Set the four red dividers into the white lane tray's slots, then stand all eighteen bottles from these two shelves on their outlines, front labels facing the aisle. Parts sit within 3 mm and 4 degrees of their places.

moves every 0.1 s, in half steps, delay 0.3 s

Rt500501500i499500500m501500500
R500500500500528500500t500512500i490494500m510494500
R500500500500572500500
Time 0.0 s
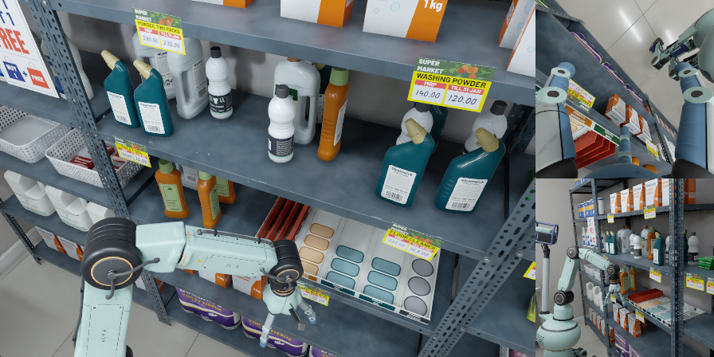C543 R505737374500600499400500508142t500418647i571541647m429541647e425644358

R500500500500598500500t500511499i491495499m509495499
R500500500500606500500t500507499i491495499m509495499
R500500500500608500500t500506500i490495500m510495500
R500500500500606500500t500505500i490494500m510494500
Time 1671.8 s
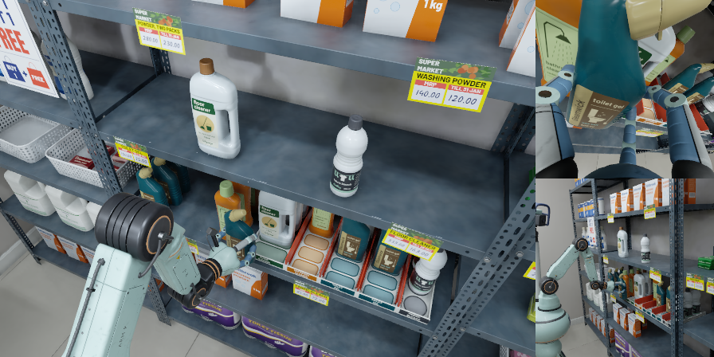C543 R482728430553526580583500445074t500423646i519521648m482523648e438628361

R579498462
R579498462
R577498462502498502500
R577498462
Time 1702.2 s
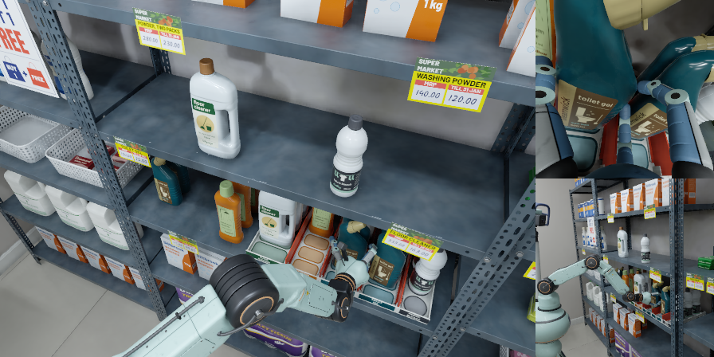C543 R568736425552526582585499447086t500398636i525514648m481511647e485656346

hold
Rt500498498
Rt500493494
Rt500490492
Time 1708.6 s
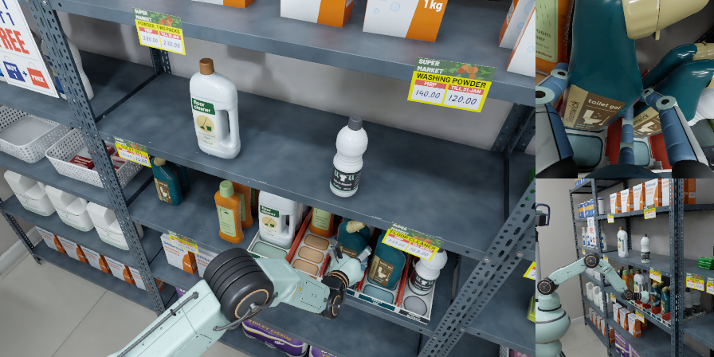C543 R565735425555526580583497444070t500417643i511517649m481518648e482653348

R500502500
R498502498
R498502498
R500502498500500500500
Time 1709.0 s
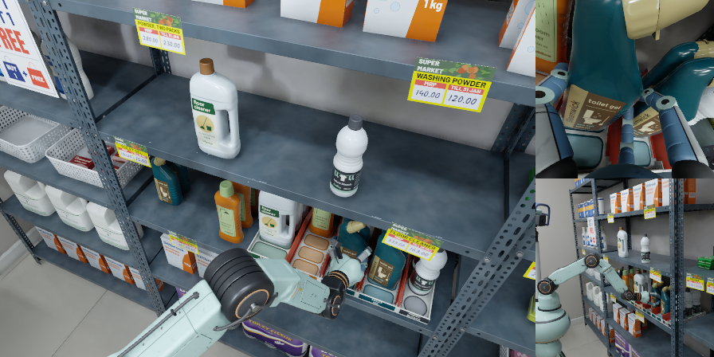C543 R565736425555526579582498443070t500417643i511517649m481518648e482653348

hold
hold
Rt500493499i511507500m487507500
Rt500490497i509504499m488506500
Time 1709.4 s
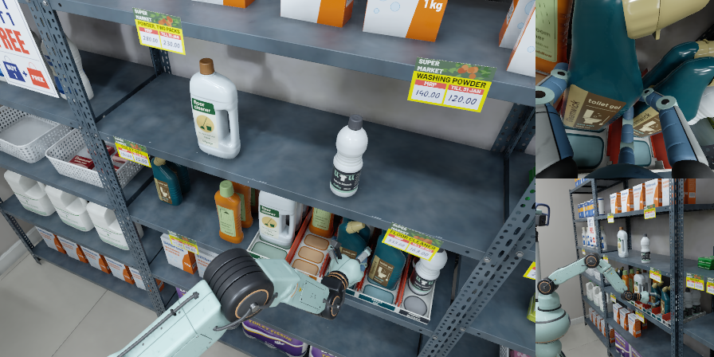C543 R565736425555526579582498444070t500417643i511517649m481518648e482653348

Rt500487495i509504499m489505499
R500502500t500484491i512506500m487507499
R500502502t500490495i514505500m493502500
Ri513502500m495499500
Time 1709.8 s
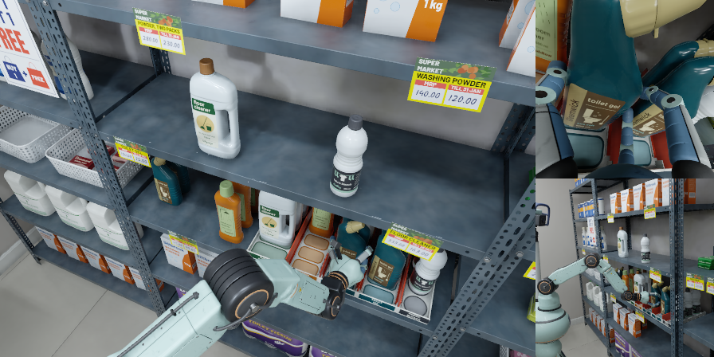C543 R565736425555526579582498443086t500409641i518520649m473522648e483653348

Ri509498499m499496500
Rt500502501i505497498m500497499
Rt500502502m500498499
Rt500503502
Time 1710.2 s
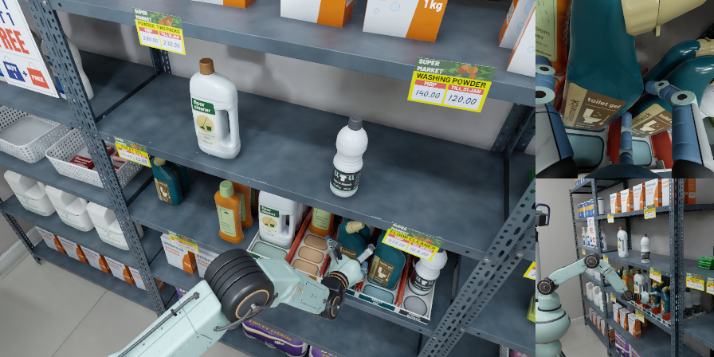C543 R565736425555526579582498443108t500397635i532524649m464524647e483654348

Rt500503502i501499500
hold
R498498496
R492496481
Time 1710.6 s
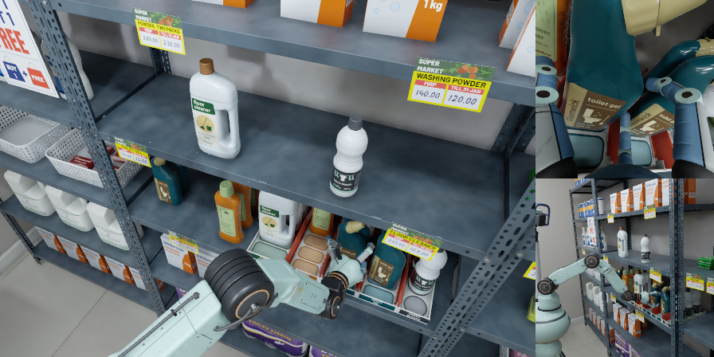C543 R565736425555526579582498443105t500400638i535521647m464521647e483654348

R484494464
R477494451
R476498441
R497498435500504500500
R520500432500506500500
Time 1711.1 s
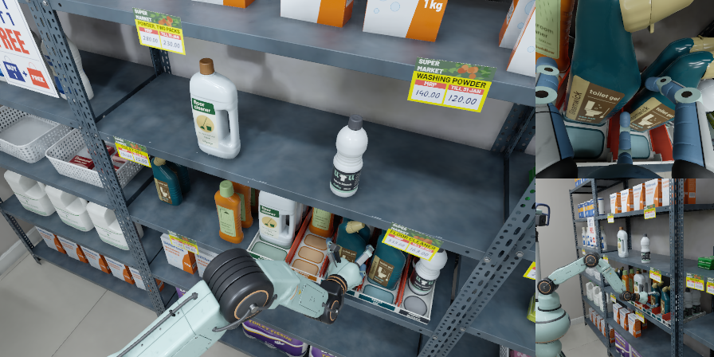C543 R563735421555526579582498443105t500401638i536521647m464521647e482651346

R543500424500508500500
R559500424500508500500
R566500431500510500500
R566500445500510500500
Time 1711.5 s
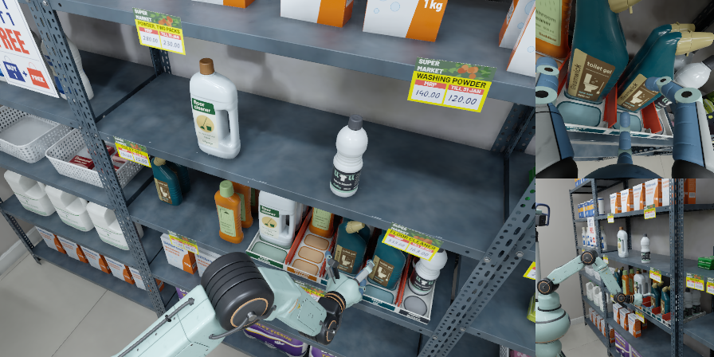C543 R562735407557526578581498441105t500401638i536520647m464521647e483646340

R556498466502508502500
R542500484
R523500496
R508500501500502500500
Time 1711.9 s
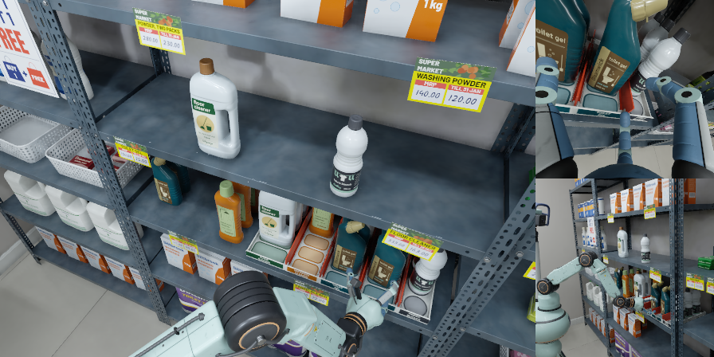C543 R576735392562526574577498436105t500401638i536520647m464521647e489649332

R500500500
hold
hold
hold
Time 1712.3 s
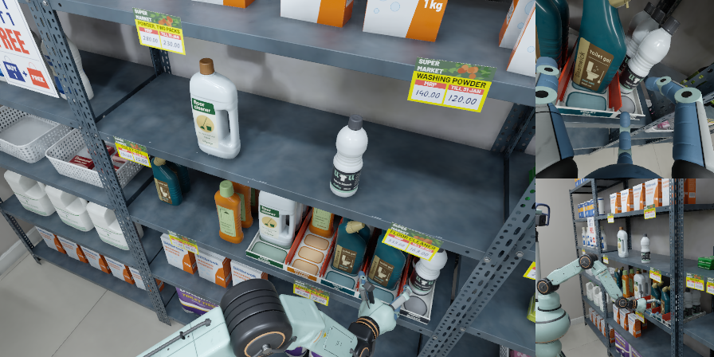C543 R582735390564526573575499434105t500401638i536520647m464521647e491651330

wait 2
R510500517
R522500535
R527500545500502500500
R525502545
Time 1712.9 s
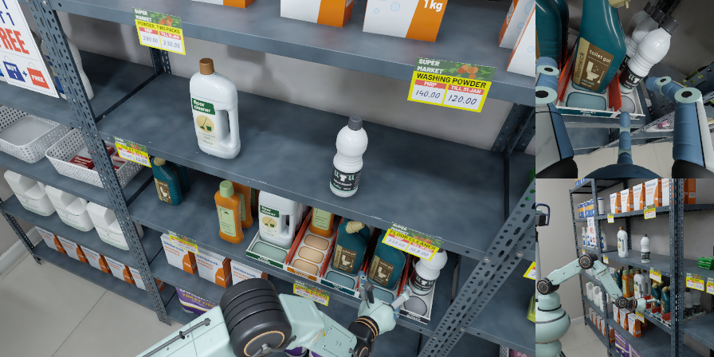C543 R582735390564526572575499434105t500401638i536520647m464521647e490651331

R520502538
R516500534
R513500532
R511500531
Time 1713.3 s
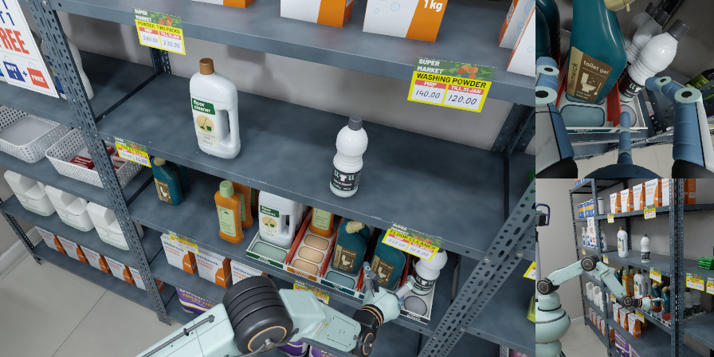C543 R587735399564526572575499433105t500401638i536520647m464521647e491656335

R511502529
R511502525
R510502523
R506504519
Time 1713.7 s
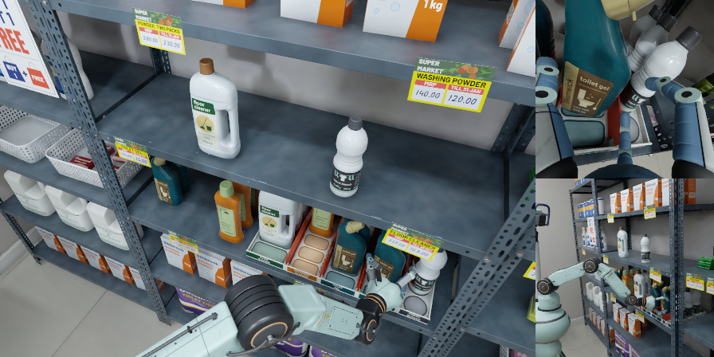C543 R590735406564526572575499433105t500401638i536520647m464521647e492660338

R503504510
Rt500498499
Rt500497499
Rt500498499
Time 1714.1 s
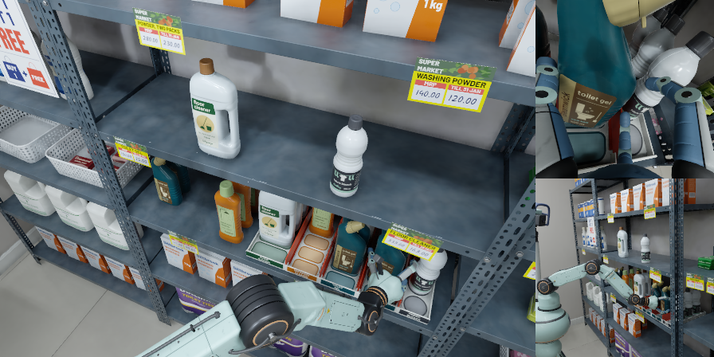C543 R593736411564526572575499433105t500401638i536520647m464521647e492663340

hold
Rt500502501
Rt500503501i488493500m511493501
hold
